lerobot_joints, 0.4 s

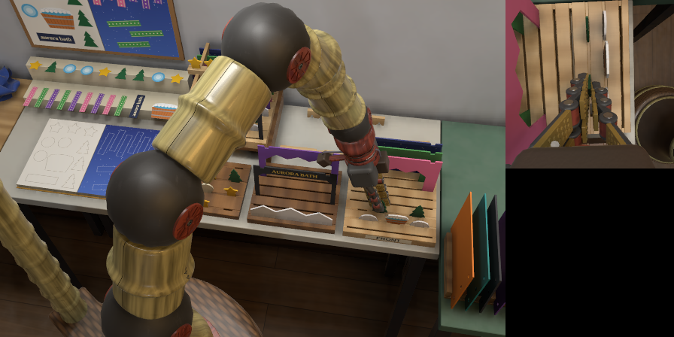R joints -5 19 41 93 -40 24 98, 594 -21 56, 16 -25 -95, -83 -55 0, 2. Torso joints 252. Base. Camera -62 -368 1172, 39 45 -81, 70 -71 -6
{"j1.pos": -5.1, "j2.pos": 19.2, "j3.pos": 40.7, "j4.pos": 92.6, "j5.pos": -39.8, "j6.pos": 23.9, "j7.pos": 97.6, "grip.pos": 2, "t1.pos": 252.5, "forward.pos": 0.0, "left.pos": 0.0, "turn_left.pos": 0.0}

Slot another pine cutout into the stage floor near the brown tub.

{"j1.pos": -5.3, "j2.pos": 19.2, "j3.pos": 41.1, "j4.pos": 92.4, "j5.pos": -40.4, "j6.pos": 23.8, "j7.pos": 98.3, "grip.pos": 13, "t1.pos": 252.4, "forward.pos": 0.2, "left.pos": 0.2, "turn_left.pos": 0.0}
